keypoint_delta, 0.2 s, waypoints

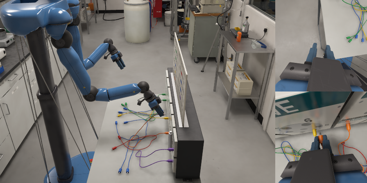R 126 960 1418, 51 86 -2, -4 0 -100, 14. L -145 873 1975, 47 87 -16, -33 0 -94, 28. Base. Camera 1094, -1 49 87, 100 3 0

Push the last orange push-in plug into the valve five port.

R524502499500501487501501514 L500500500501500500501500500 B500500500
